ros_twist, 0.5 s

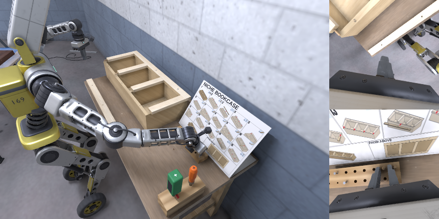R 538 -606 48, 50 0 -87, 0 -100 0, 20. L 330 298 252, -1 0 -100, -82 -57 1, 0. Base. Camera 52 -939 810, 46 59 -66, 79 -61 1

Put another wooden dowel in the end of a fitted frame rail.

right_twist: {linear: {x: 0.000, y: 0.000, z: 0.000}, angular: {x: 0.00, y: 0.00, z: 0.00}}
right_gripper: {position: 0.000}
left_twist: {linear: {x: 0.000, y: 0.000, z: 0.000}, angular: {x: 0.00, y: 0.00, z: 0.00}}
left_gripper: {position: 0.000}
cmd_vel: {linear: {x: 0.000, y: 0.000}, angular: {z: 0.000}}
